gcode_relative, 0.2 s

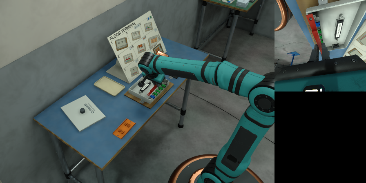R 535 -169 88, 0 -42 -91, 100 0 0, 11. Camera 47 754 1010, 40 -61 -69, -83 -55 0

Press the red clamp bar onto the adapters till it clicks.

G91 G1 X-0.9 Y-6.7 Z-15.6 A-0.2 B0.1 C-1.3 S6.6
